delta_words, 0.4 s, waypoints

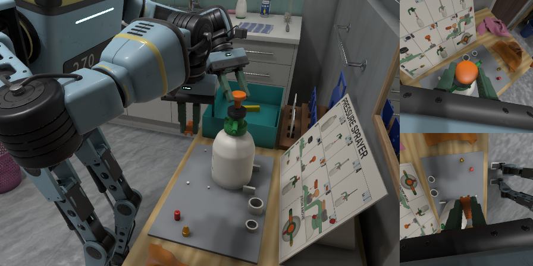R -19 365 580, 0 100 0, -99 0 16, 17. L 105 358 728, 34 70 -63, -88 0 -48, 39. Base. Camera 651, 1 55 84, 100 -1 0

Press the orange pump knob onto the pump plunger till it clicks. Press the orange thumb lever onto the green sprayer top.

R right 0 close 10 L down 3 tipaway 0 close 11
